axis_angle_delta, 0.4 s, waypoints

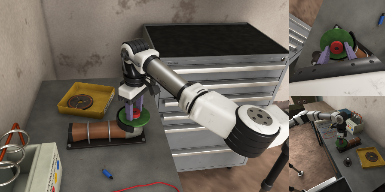R 799 -159 106, 0 0 -100, 63 77 0, 46. Base. Camera 862 466 625, -12 -80 -58, -99 12 4

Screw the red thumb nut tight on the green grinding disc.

position: 0.0 0.0 0.0; rotation: 0.03 0.03 1.00 3.6; gripper: 3.4
base: 0.0 0.0 0.0
